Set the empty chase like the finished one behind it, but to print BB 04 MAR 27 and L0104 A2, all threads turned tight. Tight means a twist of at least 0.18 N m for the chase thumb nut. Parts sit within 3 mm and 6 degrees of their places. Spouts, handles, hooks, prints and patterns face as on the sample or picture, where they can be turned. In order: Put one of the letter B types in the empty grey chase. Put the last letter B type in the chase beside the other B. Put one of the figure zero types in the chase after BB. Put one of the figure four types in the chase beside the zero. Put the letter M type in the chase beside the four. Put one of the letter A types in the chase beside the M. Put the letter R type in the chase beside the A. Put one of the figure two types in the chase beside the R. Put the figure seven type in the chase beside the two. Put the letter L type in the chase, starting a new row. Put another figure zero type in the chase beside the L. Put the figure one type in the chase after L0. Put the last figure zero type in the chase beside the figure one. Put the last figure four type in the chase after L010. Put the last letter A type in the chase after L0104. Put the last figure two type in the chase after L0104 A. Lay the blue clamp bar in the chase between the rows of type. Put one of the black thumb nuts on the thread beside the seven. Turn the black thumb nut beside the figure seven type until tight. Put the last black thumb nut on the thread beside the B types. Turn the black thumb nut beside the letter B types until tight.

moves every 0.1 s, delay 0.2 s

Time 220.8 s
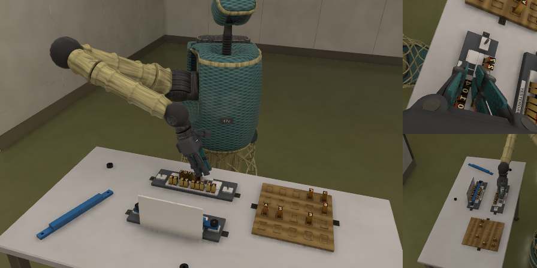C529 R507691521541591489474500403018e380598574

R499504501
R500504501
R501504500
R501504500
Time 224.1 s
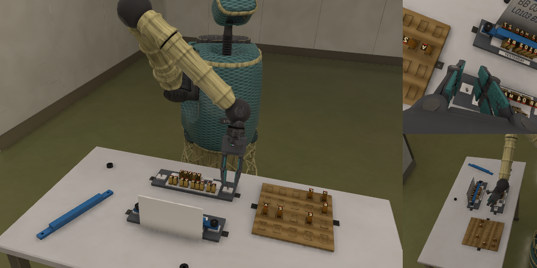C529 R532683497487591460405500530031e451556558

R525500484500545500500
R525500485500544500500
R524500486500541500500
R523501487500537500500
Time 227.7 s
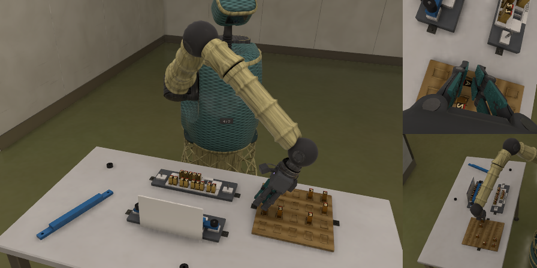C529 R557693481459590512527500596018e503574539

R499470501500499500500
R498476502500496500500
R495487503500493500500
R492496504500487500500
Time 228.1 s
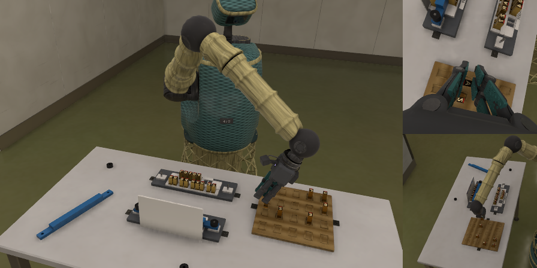C529 R557684481459591511527500596018e501570542

R490499505500481500500
R486499508500474500500
R483499510500469500500
R480500512500464500500
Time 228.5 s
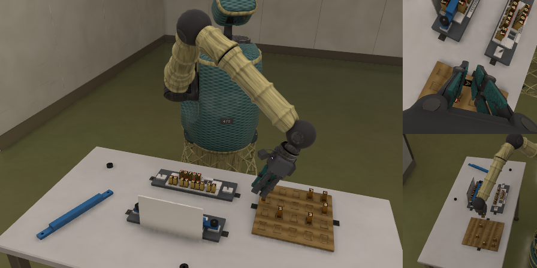C529 R554681483458591504508500600018e497566545

R479499513500460500500
R479499514500458500500e452486512
R479499515500456500500
R479500516500455500500
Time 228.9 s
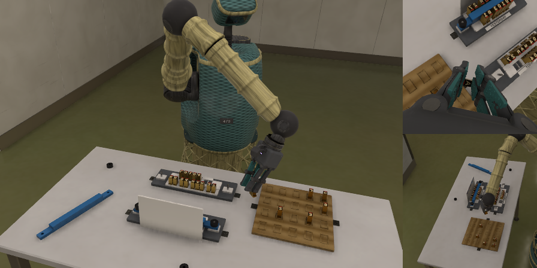C529 R545681488462591482456500590018e483559551

R479499517500455500500
R479499518500454500500
R479500519500454500500
R479500519500454500500
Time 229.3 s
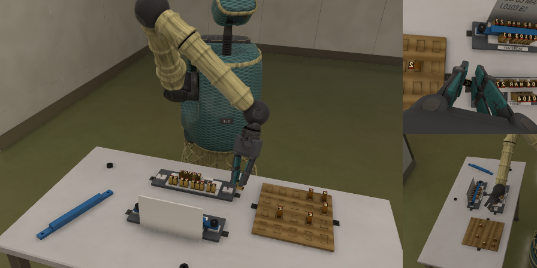C529 R536681494481591462410500543018e459555556

R480500520500455500500
R482500519500458500500
R483500518500462500500
R484500517501464501500
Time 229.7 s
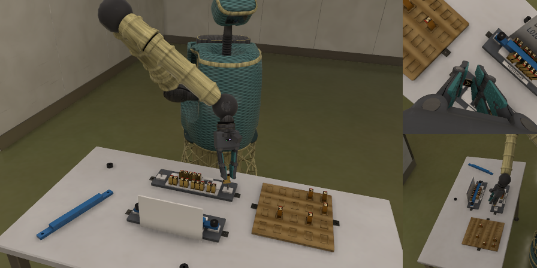C529 R528681503510590459403500476018e427562562

R484500517500465501500
R484500517500467500500
R485500516500469500500
R487500514500473501500
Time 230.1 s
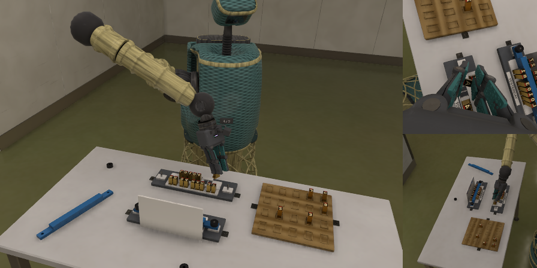C529 R521681511530590470430500428018e401577568

R490501511501479501500
R493503508501485501500
R496509505500490501500
R498513503500493500500
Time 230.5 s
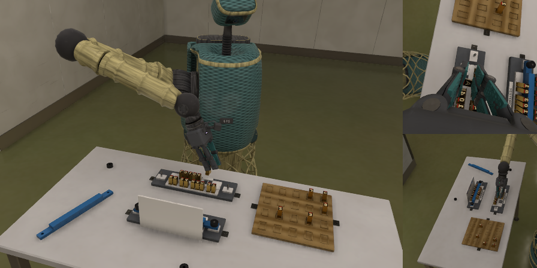C529 R515681517540590484463500407018e386591571

R499513502
R499511501
R500510501
R501509500
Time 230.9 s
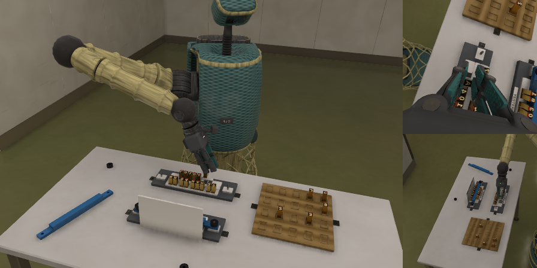C529 R513686519541591489474500403018e384596570

R501507500
R500505500
hold
hold
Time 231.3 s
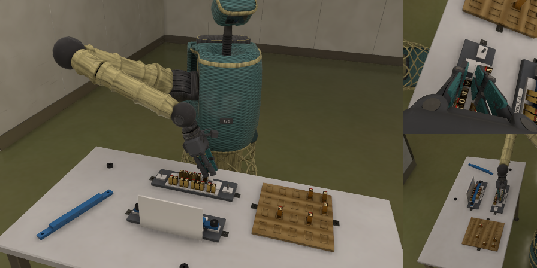C529 R513690519541591489474500404018e384597568

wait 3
R500501500
R500503500500501500500
R500504500
R500504500
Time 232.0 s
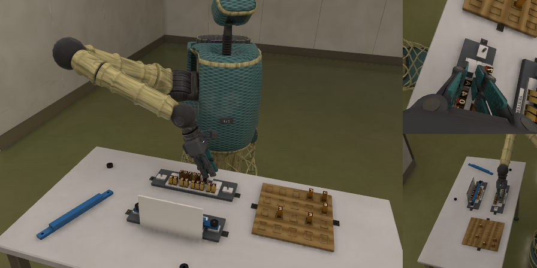C529 R513691519541591489474500404018e384597568

R501504500
R501504501
R500503501
R500502501
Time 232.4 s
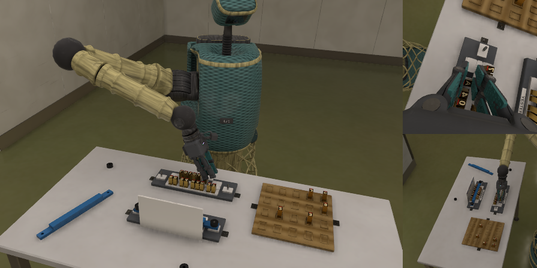C529 R513693519541591489473500404018e385598568

hold
hold
R500503501500500500513
hold
hold
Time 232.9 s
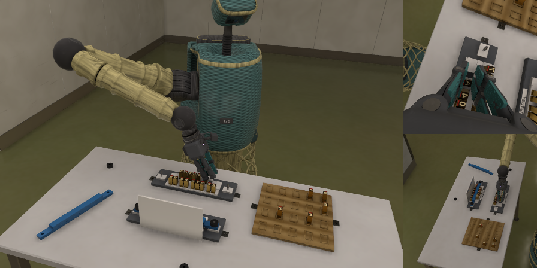C529 R513693519541591488473500404018e385598567

hold
R501496500
R501490500
R501483500
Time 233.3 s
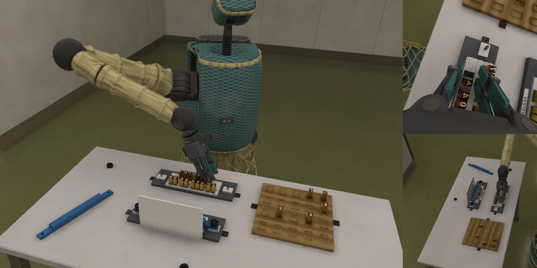C529 R513694519541590488473500404031e385598567

R502476499
R507477496
R512487492
R520496487
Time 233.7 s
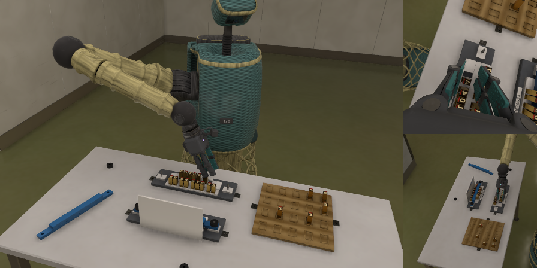C529 R513687519541590488473500404031e384596570

R527499482
R534499478
R540499473500500500500
R546499469
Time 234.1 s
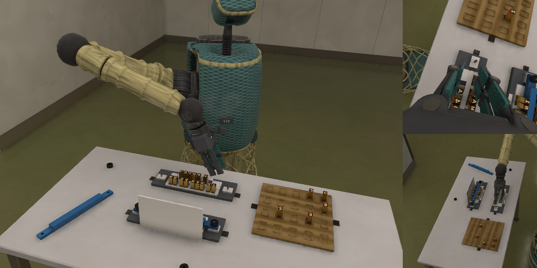C529 R521684514541591489473500404031e392592563

R550500466
R552500464500500500503
R553500464
R551499465499500499500
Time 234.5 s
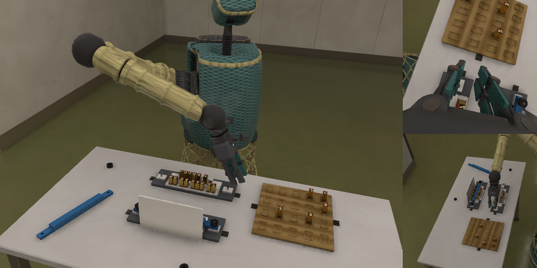C529 R540683500540591489473500404031e411589548

R546499469
R539501473
R532503477
R524505482
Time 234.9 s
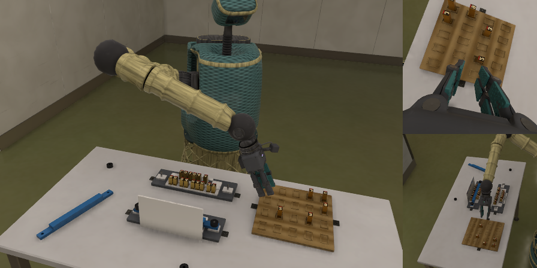C529 R562684485540591490473501404034e433591535

R517505488
R511504493499499500500
R506503495
R503504498
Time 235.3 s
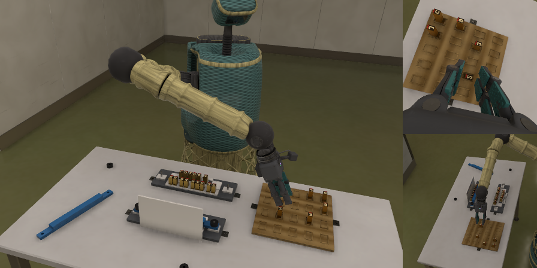C529 R573686478541591489474500404034e444594528

R501503499
hold
hold
hold
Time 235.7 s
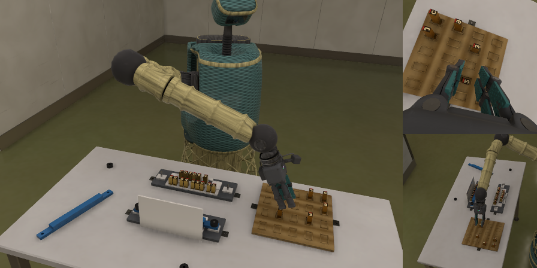C529 R575687476541591489474500403034e446595527

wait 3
R501503500500501500500
R501506500500502500500
R500509500
R500510500
R500510500
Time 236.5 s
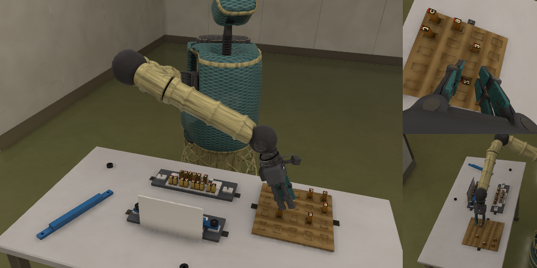C529 R575689476540591488473500404034e447595527

R500509501
R500506501
R500503500
R500502500
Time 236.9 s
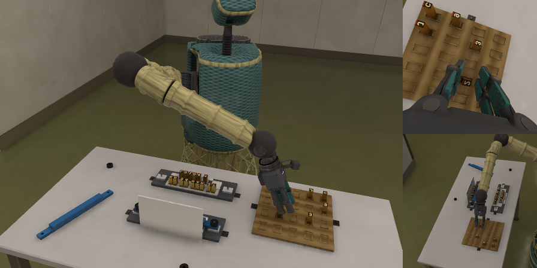C529 R575693476540591488473500404034e447597526

R500501500500500500466
hold
hold
hold
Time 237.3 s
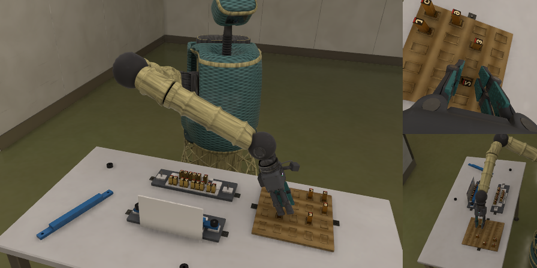C529 R575694476540591488473500404034e447597526

hold
hold
R501493500e500495503
R501485501e499492504
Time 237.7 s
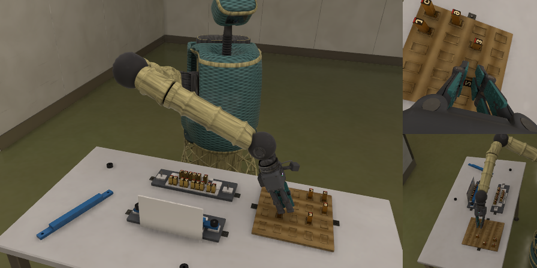C529 R575694476540591488473500404018e447597526

R500474501e496490506
R499469502e494489508
R495477504e492491508
R491487507e489493507
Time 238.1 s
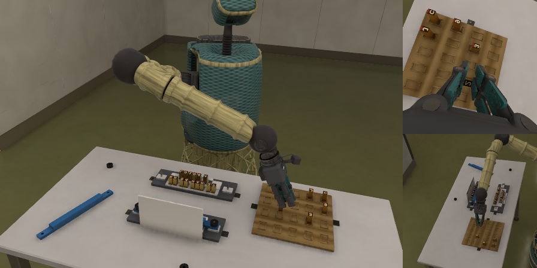C529 R575686476540591488473500404018e446594528

R485494511e484494508
R478498516e478495510
R470500522e470495514
R463500526e463494519
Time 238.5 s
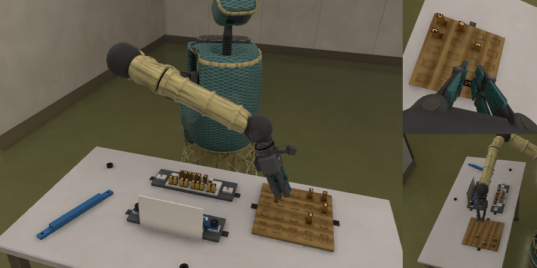C529 R570681480540591488473500404018e442591531

R457500531501499500500e457495523
R454500533
R451500536
R450500537
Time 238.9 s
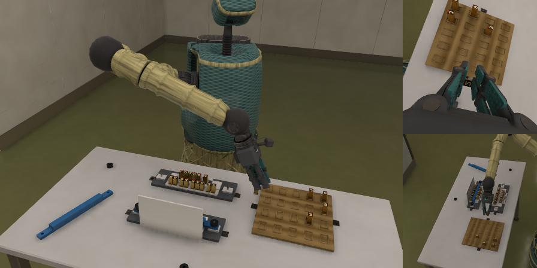C529 R553681492541590488473500404018e426588539

R452500535
R457501531500499501500
R464501526
R470501522
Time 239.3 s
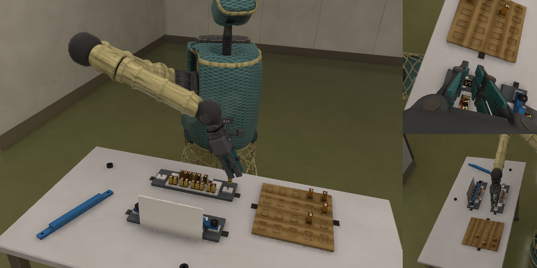C529 R532681507541590488473500404018e404589553

R478500516
R484502511
R490508507
R493513504
